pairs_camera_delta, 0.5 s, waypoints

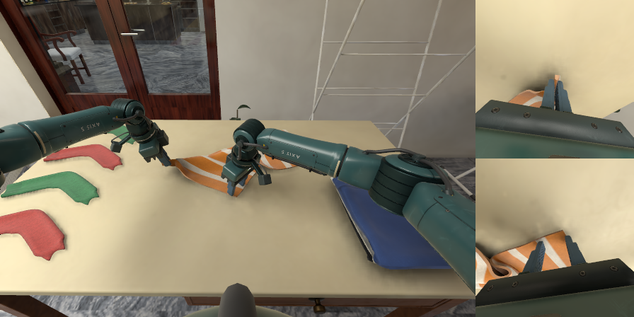R -4 85 641, -15 67 72, -64 49 -59, 40. L -231 9 685, 20 60 77, -24 -73 64, 4. Base. Head 0 40. Camera 649, 0 -76 -64

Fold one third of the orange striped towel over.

R: position x=-1 y=+4 z=+5 | L: position x=+0 y=+0 z=+0 rotation rx=+0.0 ry=-0.2 rz=-0.1 grip=-3 | base forward=+0 left=+0 turn_left=+0.0 | head pan=+0.1 tilt=+0.0
